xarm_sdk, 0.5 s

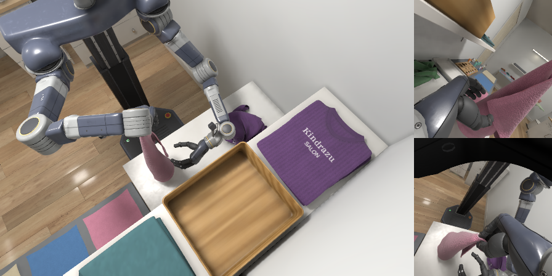R 442 -69 494, 13 -4 -99, -94 31 -14, 0, tips 16 40 124, 22 50 126, 3 47 125, -12 47 122, -28 49 109. L 502 -12 287, -66 -71 -25, -73 69 0, 50, tips 15 -14 125, 21 -79 125, 4 -79 126, -12 -80 122, -27 -81 109. Base. Camera 848 -98 1286, -30 22 -93, 59 81 0
right.set_servo_cartesian([441.6, -68.8, 493.7, -171.9, 0.3, -108.0])
right.set_gripper_position(0)
right.move_thumb(16.1, 39.6, 124.1)
right.move_index(21.7, 50.5, 125.7)
right.move_middle(3.1, 47.3, 125.2)
right.move_ring(-12.3, 47.0, 121.8)
right.move_little(-27.8, 49.3, 109.3)
left.set_servo_cartesian([501.6, -12.0, 286.6, -179.1, -75.7, -134.1])
left.set_gripper_position(440)
left.move_thumb(14.9, -14.4, 124.5)
left.move_index(21.1, -79.1, 125.4)
left.move_middle(4.3, -79.0, 125.6)
left.move_ring(-12.4, -79.6, 121.8)
left.move_little(-27.5, -81.4, 109.4)
base.move(0.0, 0.0, 0.0)

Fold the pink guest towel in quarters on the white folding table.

right.set_servo_cartesian([441.5, -69.2, 494.0, -171.9, 0.3, -108.0])
right.move_thumb(21.4, 82.0, 98.0)
right.move_index(17.7, 24.1, 111.8)
right.move_middle(5.8, 33.9, 117.2)
right.move_ring(-12.3, 46.9, 121.8)
right.move_little(-27.7, 49.6, 109.3)
left.set_servo_cartesian([474.9, -39.6, 281.0, -180.6, -73.3, -136.5])
left.set_gripper_position(438)
left.move_thumb(15.1, -14.7, 124.5)
left.move_ring(-12.4, -79.8, 121.8)
left.move_little(-27.5, -81.5, 109.4)
